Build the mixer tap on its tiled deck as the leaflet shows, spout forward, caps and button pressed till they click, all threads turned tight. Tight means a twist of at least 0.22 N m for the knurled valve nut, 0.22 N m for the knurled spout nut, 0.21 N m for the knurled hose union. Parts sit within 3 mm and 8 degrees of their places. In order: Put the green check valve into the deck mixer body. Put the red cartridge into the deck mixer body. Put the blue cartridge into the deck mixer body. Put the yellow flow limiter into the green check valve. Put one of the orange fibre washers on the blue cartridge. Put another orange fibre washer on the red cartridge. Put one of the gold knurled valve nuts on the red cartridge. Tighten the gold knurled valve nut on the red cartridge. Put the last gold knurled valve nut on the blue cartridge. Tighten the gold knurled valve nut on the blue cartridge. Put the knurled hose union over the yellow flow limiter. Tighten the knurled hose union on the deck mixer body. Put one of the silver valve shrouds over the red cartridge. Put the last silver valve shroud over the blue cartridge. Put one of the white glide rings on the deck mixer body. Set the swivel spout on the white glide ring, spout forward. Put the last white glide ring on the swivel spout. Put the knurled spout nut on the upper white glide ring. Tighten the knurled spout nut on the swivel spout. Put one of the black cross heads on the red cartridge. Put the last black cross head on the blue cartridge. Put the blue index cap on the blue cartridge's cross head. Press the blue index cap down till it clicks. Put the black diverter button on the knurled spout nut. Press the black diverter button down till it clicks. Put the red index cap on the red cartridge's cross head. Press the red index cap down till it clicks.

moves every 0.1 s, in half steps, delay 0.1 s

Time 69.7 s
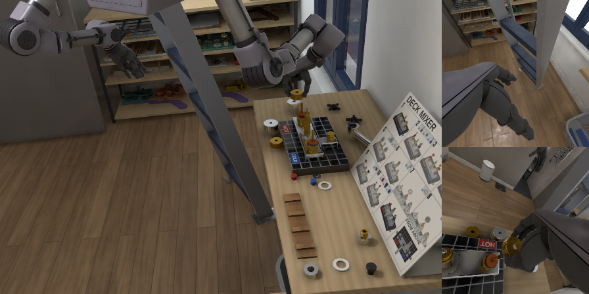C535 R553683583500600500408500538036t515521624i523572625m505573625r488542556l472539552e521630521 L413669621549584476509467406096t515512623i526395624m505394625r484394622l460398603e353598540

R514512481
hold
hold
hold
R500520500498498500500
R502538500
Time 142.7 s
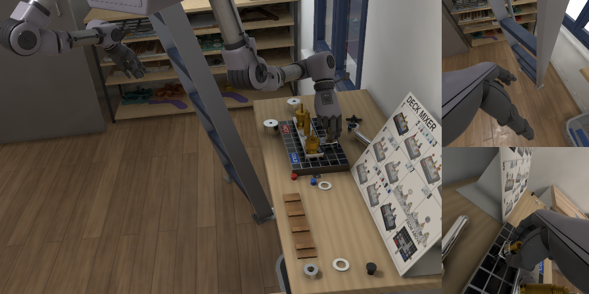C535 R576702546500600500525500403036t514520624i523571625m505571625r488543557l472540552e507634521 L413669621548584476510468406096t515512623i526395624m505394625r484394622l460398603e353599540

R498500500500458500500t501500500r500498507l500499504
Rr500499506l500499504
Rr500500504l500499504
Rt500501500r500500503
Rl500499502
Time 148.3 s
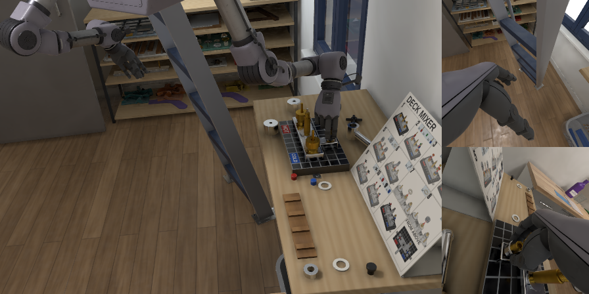C535 R575702546500600500466500406023t507527623i522564625m505566625r489540558l473538554e518632528 L413669621549584476510468406096t515512623i526395624m505394625r484394622l460398603e353598540

Rt517529490m500489496r500501499l500501498
Rt513528490i499487496r500501499
Rt508530489i499486496m500488495r500501499l500501499
Rt506523493i499489497m500490496
R502498500500498500500t502508498i500496499m500497499
R502498500500494500500t500499500i500500499m500500499r500499501l500499501
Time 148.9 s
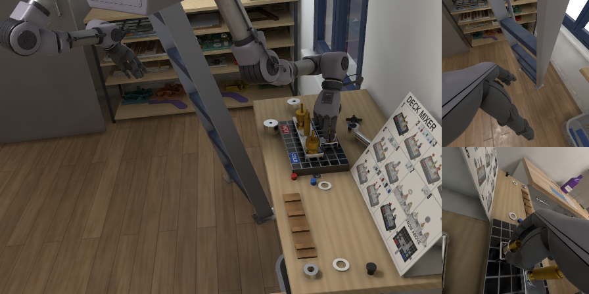C535 R575702546500600500463500407025t516526624i522565625m505565625r488542556l472540551e519631528 L413669621548584476510468406096t515512623i526395624m505394625r484394622l460398603e353599540

R502498500500490500500i500501500m500501500
R502498500500482500500t501499500i500501500
R502500500500452500500i500501500m500501500
R502502502502420500500t500498500i500503500m500502500
R498502502500404500500t500495500i501506500m500506500r500500503l500500502
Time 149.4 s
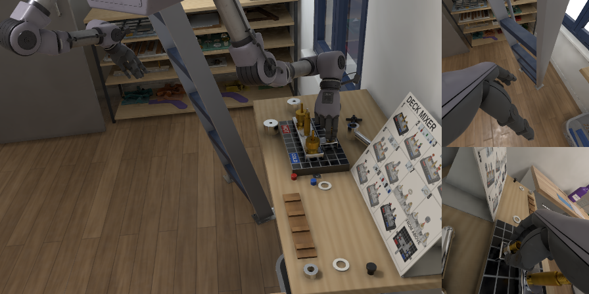C535 R576702546499600500489500401029t517524624i522567625m505568625r488541557l473539552e513633525 L413669621548584476510468406096t515512623i526395624m505394625r484394622l460398603e353599540

R498500502500406498500t499496500m500507500r500499505l500499504
R498500502500440498500t499498500i500503500m500504500r500499506l500499505
R498500500500476498500m500501500r500499506l500499505
Rt499501500m500499500
R500500500m500499500r500500503l500500502
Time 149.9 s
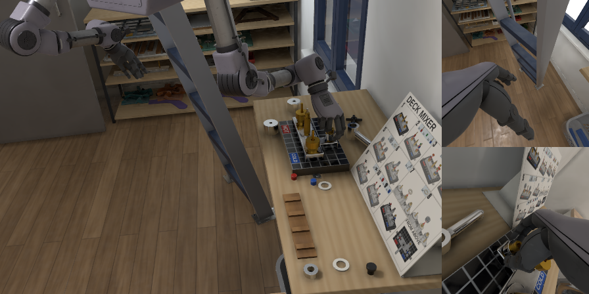C535 R575702546500600500542500409039t516520624i523573625m505574625r489540563l473538557e503635518 L413669621548584476510468406096t515512623i526395624m505394625r484394622l460398603e353599540

R500500500500496500500t500502500m500499500l500500501
R500500500500468500500t500505500i500496500m500495500l500500501
R498502500500444500500t500508500i499493500m500492500
R498502498500458500500t500501500i500496500m500496500
R500500500500490500500t500509498i500498500m500497499r500500499l500500499
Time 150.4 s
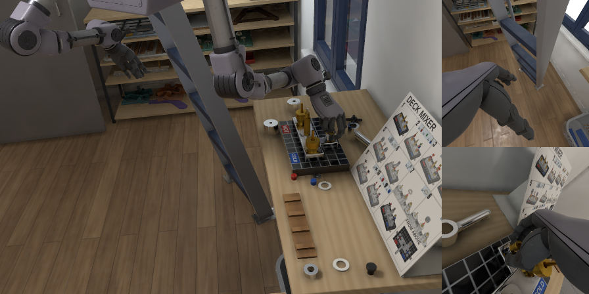C535 R575702546500600500563500423029t515524624i522568625m505568625r489540566l473538559e499635513 L412669621548584476510467406096t515512623i526395624m505394625r484394622l460398603e353599540

R502500500500512500500t502523493i499492498m500492496r500500497l500500498
R502500500500524500500t504537485i499485495m500485493l500500497
R502500498500542500500t505537483i499484494m500484492r500500497
R502498496500558500500t506539483i499481494m500481492r500500497l500500498
R502498496500568500500m500480492l500500498
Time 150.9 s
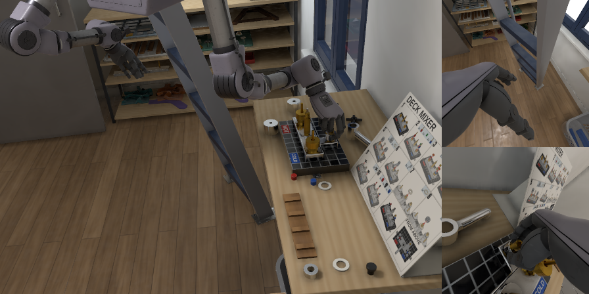C535 R575702547500600500551500414024t512528623i522566624m505567624r489540563l473538557e502635517 L412669621548584476510468406096t515512623i526395624m505394625r484394622l460398603e353599540

R499498494500572500500t512538483i499483494r500500497l500500498
R496500494498570502500t515539482r500501497l500500498
R494500495498572502500t515537483i499487495l500501498
R498498496500572502500t516536485i499487496m500482493r500501497l500501498
R496498498500566502500t517535486i499487496m500483493r500501498l500501498
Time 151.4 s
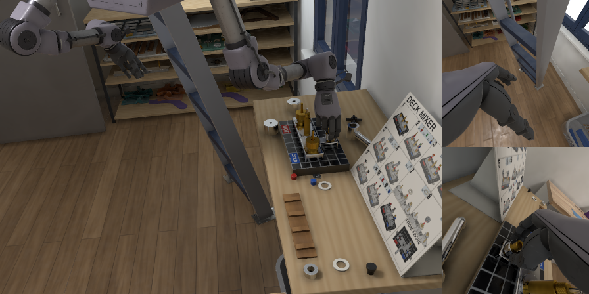C535 R576702546501600500486500401023t507528623i522564624m505567625r488541558l473538554e516632527 L413669621549584476510468406096t515512623i526395624m505394625r484394622l460398603e353598540

R494500499500544502500t518534486i499488496r500501498l500501498
Rt511531487i499491497m500482492r500501499
Rt501522491i499494498r500501499l500501499
Rt493511496i499493498m500486495l500501499
Rt494504500i500494499
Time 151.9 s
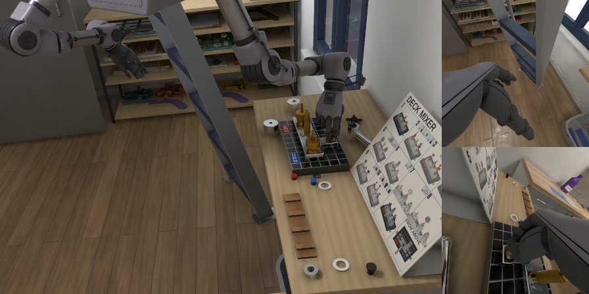C535 R577702544501600499462500407000t526550616i521558623m505563624r488542556l472539551e520631527 L413669620549584476509467406096t515512623i526395624m505394625r484394622l460398603e353598540

R491500513502496502500t494497503i500499500m500493498r500499502l500500502
R491500513502492502500t493482506i501508501m500502499r500499505l500499504
R491502513502488502500t492472507i501514502m500509500r500498509l501498508
R491502515502480502500t491469507i501513502m500510501r500498508
R491502517504450502500t489465506r500499505
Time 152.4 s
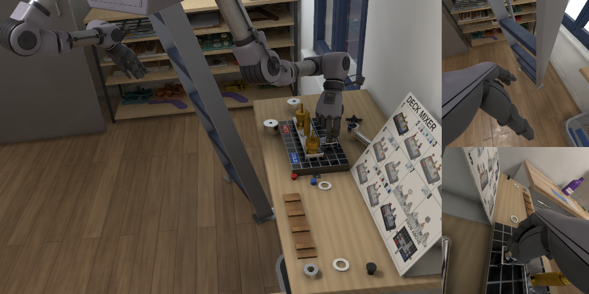C535 R577701544500600499466499406003t526547618i522565624m505565624r488541560l473539555e519631527 L413669620549584476510467406096t515512623i526395624m505394625r484394622l460398603e353599540

R492506519504418502500t487464505r500500502l500500502
R489508509500400500500t486473501m500501500r500500501
R498500500498402498500t496498500
R500498502500438500500t501510500
R500500502500476500500t504513500
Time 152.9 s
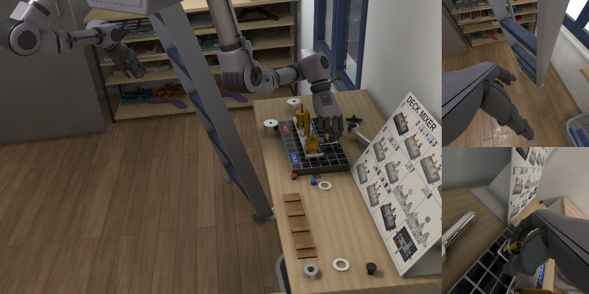C535 R575702546500600500532500405051t511507624i523573626m505573626r489540566l473538560e506635520 L412669621548584476510467406096t515512623i526395624m505394625r484394622l460398603e353599540

hold
hold
R498500500
hold
R500500502500482500500t500502500i500495500m500496500
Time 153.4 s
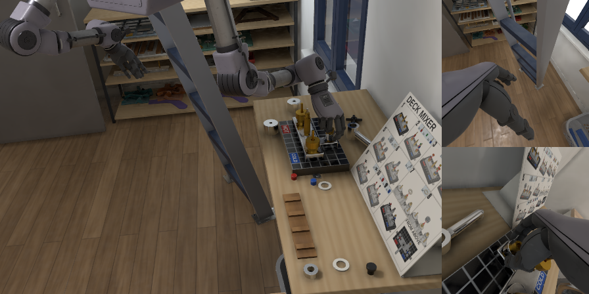C535 R575702546500600500541500409038t515520624i523573626m505573626r489540566l473538560e504635518 L413669621548584476510468406096t515512623i526395624m505394625r484394622l460398603e353599540

R500502500500450500500t500506500i499494500m500494500
R498502498500446500500t500509500i499494500
R498500498500472500500t500504500i499494500m500494500
R502498502500502498500t500501500i500498500m500499500
R502500500500518498500t501515496i499491497m500493497r500500499l500500499
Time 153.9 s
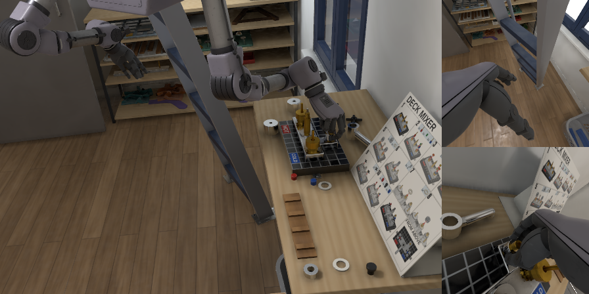C535 R575702546500600500565500424028t515524625i522567626m505567626r489540566l473538560e499635513 L413669621548584476510468406096t515512623i526395624m505394625r484394622l460398603e353599540

R500500500502532500500t503531488i499484494m500486493r500500497l500500497
R500500500502552500500t505541482i498479492m500481491
R502498498500564500500r500500497
R500498498498568502500t510540482i498479492m500480491r500500497l500500498
R498498496498570502500t513539483i498480493l500500498
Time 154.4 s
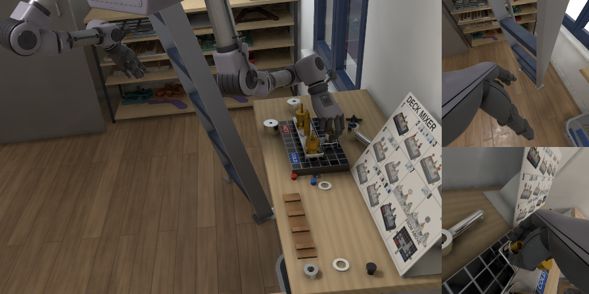C535 R576702546501600501535500406024t508526624i522564625m505566625r489540563l473538557e505635519 L413669621548584476510468406096t515512623i526395624m505394625r484394622l460398603e353599540

R494498497500570502500t513536485i499484494m500481492r500500497l500500498
R494498499500572502500t515532488i499487496m500483494r500501497l500500498
R498498500500570502500t516528490i499488496m500487495l500501498
R496500500500554502500t517525492i499490497m500488495r500501497l500501498
R490500501500530502500t512521494i499493498m500488495r500501498l500501498
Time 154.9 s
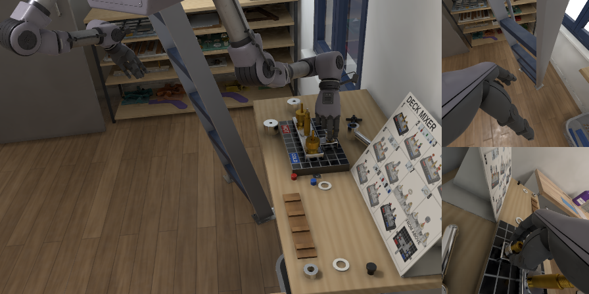C535 R577702546501600500475500403023t511527624i522562625m505568626r488541558l473538554e517632527 L413669621549584476510468406096t515512623i526395624m505394625r484394622l460398603e353598540

Rt502514496m500486494l500501498
Rt495511497i499493498m500484494r500501499
Rt494511497r500501499l500501499
Rt498506498i500497499m500492497
R489502507502496502500t502501499i500501500m500501500r500499501l500500501
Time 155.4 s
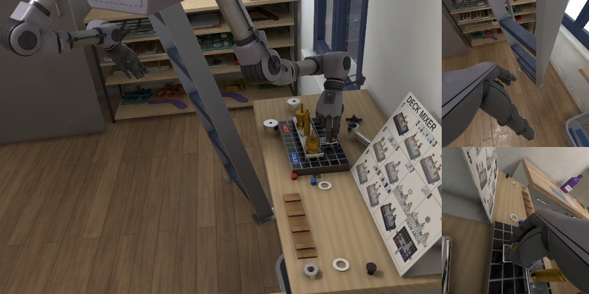C535 R577702545501600499462500407015t522532623i521558624m505566626r488542556l472540551e520631528 L413669621549584476510467406096t515512623i526395624m505394625r484394622l460398603e353599540

R489502507502494502500i500502500m500502500r500499501l500499501
R489500507502492502500t501500500i500502500
R492500505502492502500t499500500m500501500
R494502504500490502500i500500499m500502500
R496502504500484502500t496496500i500504500m500505500
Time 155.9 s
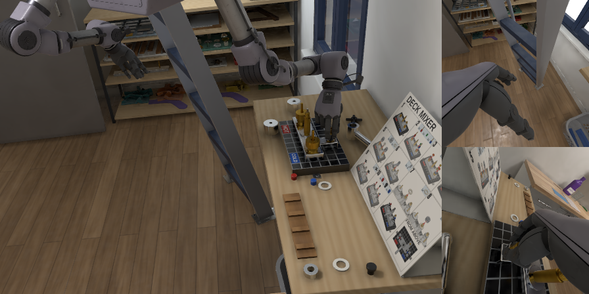C535 R576701545501600500467500406020t526531623i522563625m505568626r488542557l472539552e518632527 L413669621549584476510467406096t515512623i526395624m505394625r484394622l460398603e353599540

R496502504500474502500t492489501i501512500m500508500r500499504l500499503
R494500503502456500500t490482501i502517500m500510500r500499505l500499505
R496496500502434500500t489479500i502516500m500510499r500499506
R506486505500432500500t494484500i501512500m500511499r500499506l500499504
R521476514500450498500t498490500i501509500m500511499l500499503
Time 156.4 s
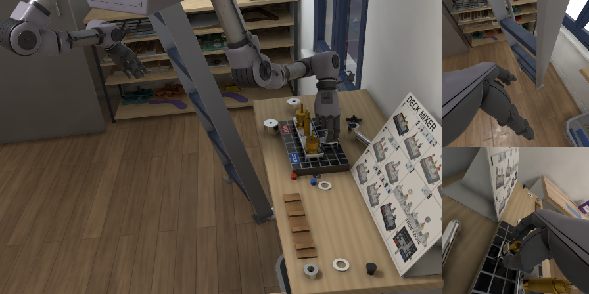C535 R575701546500600500497500400049t516515624i523579625m505579626r489541561l473538556e512633524 L413669621548584476510468406096t515512623i526395624m505394625r484394622l460398603e353599540

R531476539500458498500t501493500i501508500m500510500
R532482572500444500500m500506500
R523492598500428500500t501498500m500502500
R511498605500418500500
R499502602500412498500
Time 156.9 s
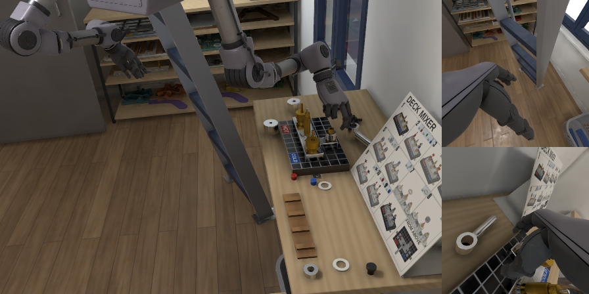C535 R582697560499600500548500413073t515503624i524590625m505592625r489540566l473537559e508634529 L413669621548584476510468406096t515512623i526395624m505394625r484394622l460398603e353599540

R492504597502412498500
R486508594502410500500
R484508590502412500500
R481508586502412500500
R477512586502410500500
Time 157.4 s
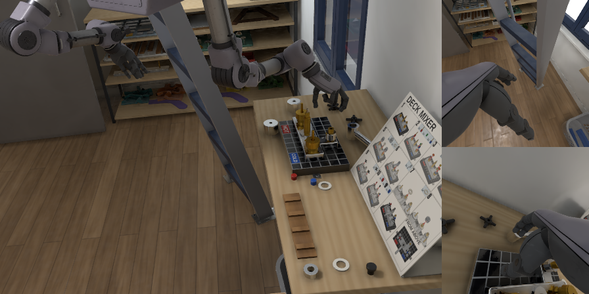C535 R579698585500600499596500473073t515503624i524590625m505591625r489540566l473537559e498636535 L413669621548584476510468406096t515512623i526395624m505394625r484394622l460398603e353599540

R475512588502410500500
R471512587502414500500
R468514589502412500500
R460520590502410502500
R453522586502416502500
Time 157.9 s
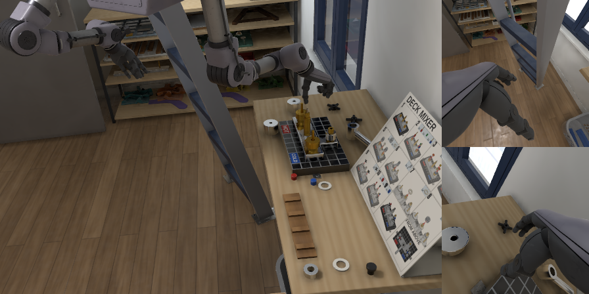C535 R571701609501600498581500558073t515503624i524590625m505591625r489540566l473537559e496635540 L413669621548584476510468406096t515512623i526395624m505394625r484394622l460398603e353599540

R443524581502422502500
R441524563502436502500
R445524537502454502500
R459518514502472502500
R480510502502488502500
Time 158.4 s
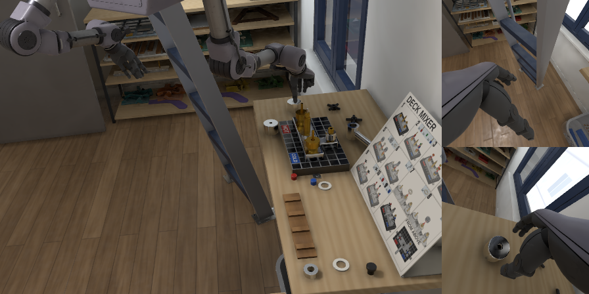C535 R558707625501600499539500592073t515503624i524590625m505591625r489540566l473537559e497634547 L413669621548584476510468406096t515512623i526395624m505394625r484394622l460398603e353599540

R496502500
R500500500500500502500
hold
hold
R496522504t500505500i500495500m500496500
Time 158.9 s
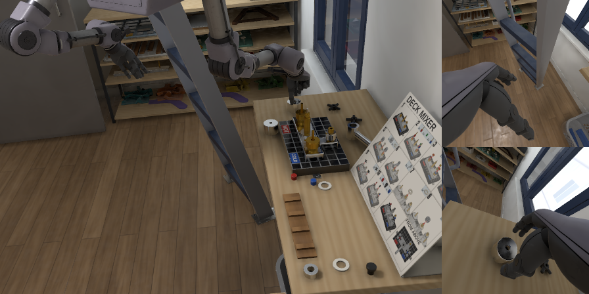C535 R555708625500600500534500594073t515503624i524590625m505591625r489540566l473537559e496634547 L413669621548584476510468406096t515512623i526395624m505394625r484394622l460398603e353599540

R493540507t500509500i499492500m500493500
R492538505t500512500i499489500m500490500
R498520502t500512500i499489500m500489500
Rt500510500i499493500m500489500
Rt500503500i500495500m500495500
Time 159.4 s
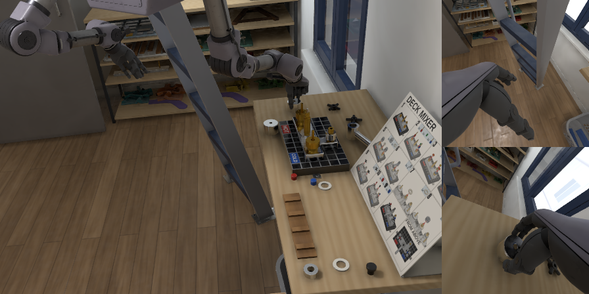C535 R554715626500600500534500594051t515514624i523580625m505582625r489540566l473537559e498633549 L413669621548584476510468406096t515512623i526395624m505394625r484394622l460398603e353599540

R500500500i500499500m500499500
R500502500t501511499i500495500m500496499r500501498l500501498
Rt501520497i499492499m500492498r500500497l500500497
R500498500t502522496i499491499m500491498
R500478498t502523495i499488498m500489497r500500497l500500498
R500452496m500488497r500500497l500500498
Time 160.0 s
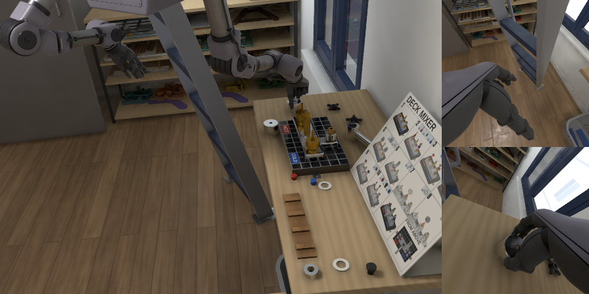C535 R554714626500600500534500594046t515517624i523577625m505579625r489540563l473537556e497633549 L413669621548584476510468406096t515512623i526395624m505394625r484394622l460398603e353599540

R501428484l500500498
R501416466r500500497l500500498
R501412446
R500420432r500501497l500501498
R501430420
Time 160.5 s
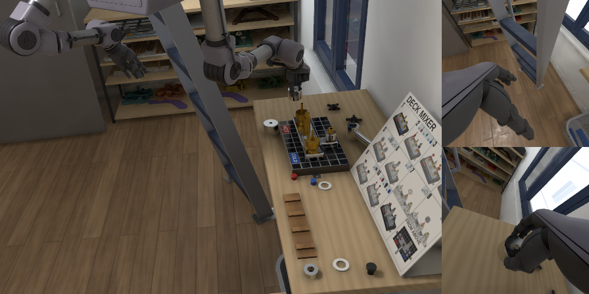C535 R555697619500600500534500594045t515517624i523577625m505578625r489540559l473538554e492635540 L413669621548584476510467406096t515512623i526395624m505394625r484394622l460398603e353599540

R500440412
R500448404r500501499l500501499
R500458402
R502472403
R502484411r500501499l500501499
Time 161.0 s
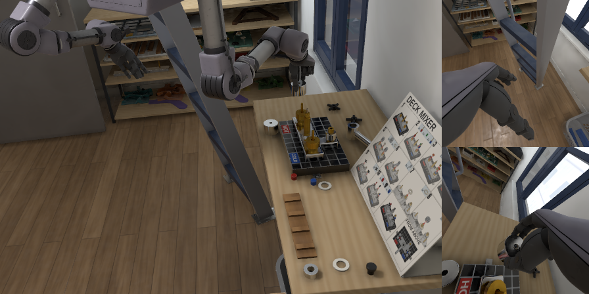C535 R555680594500600500534500594045t515517624i523577625m505578625r488542557l472539552e494634508 L413669621548584476509467406096t515512623i526395624m505394625r484394622l460398603e353598540

R502500430
R500512452
R500512476
R499504492
hold
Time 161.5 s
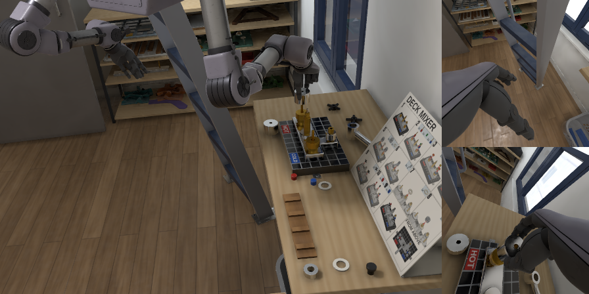C535 R556681580500600500534500594045t515517624i523577625m505578625r488543556l472540551e498629494 L413669621548584476510467406096t515512623i526395624m505394625r484394622l460398603e353599540

hold
R500520498
R500538498
R498546498
R500542500
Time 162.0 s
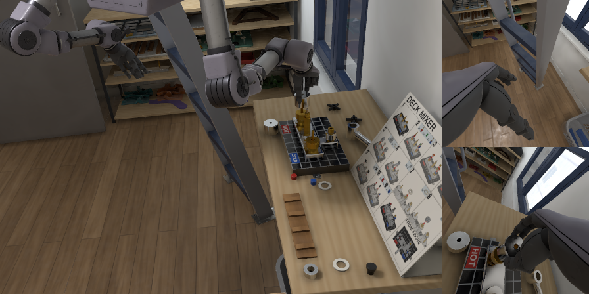C535 R556685580500600500534500594045t515517624i523577625m505578625r488543556l472540551e497630495 L413669621548584476510468406096t515512623i526395624m505394625r484394622l460398603e353599540

R500534500
R500524500
R500512500
R500504500
hold
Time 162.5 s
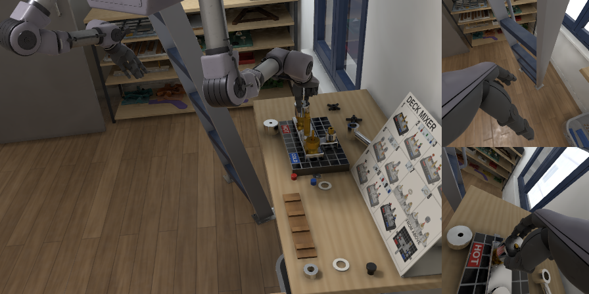C535 R556693580500600500534500594045t515517624i523577625m505578625r488543556l472540551e495631498 L413669621548584476510468406096t515512623i526395624m505394625r484394622l460398603e353599540

hold
R500510500t501516497i499491499m500491498
R500522500t500505500i500497500m500497500
R500526500t500499500i500501500m500501500
R500524500
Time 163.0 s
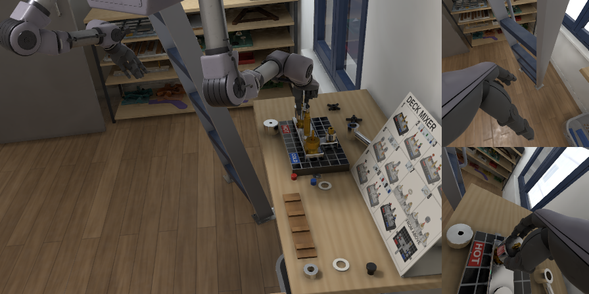C535 R556696580500600500534500594047t515516624i523577626m505579626r488543556l472540551e495631498 L413669621548584476510468406096t515512623i526395624m505394625r484394622l460398603e353599540

R500520500i500501500m500501500
R500514500t501500500i500501500m500501500
R500506500t500498500i500503500m500503500
R500500500t500492500i501506500m500507500r500499503l500499502
R494482503t500490500i501509500m500509500r500498506l500498505
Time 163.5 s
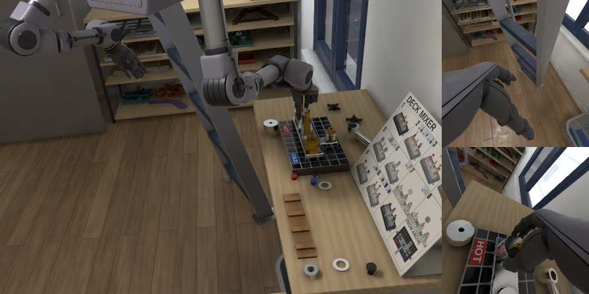C535 R556700580500600500534500594052t515514624i523580626m505582626r488543556l472540551e495632500 L413669621548584476510468406096t515512623i526395624m505394625r484394622l460398603e353599540

R486466505500498500500t500489500i501510500m500509500r500497507l501498506
R457468514500494500500m500505500r500498506l500499505
R426486524500492500500t500497500i500503500r500500504l500500504
R406510530500490500500r500500503
R410528530500488500500
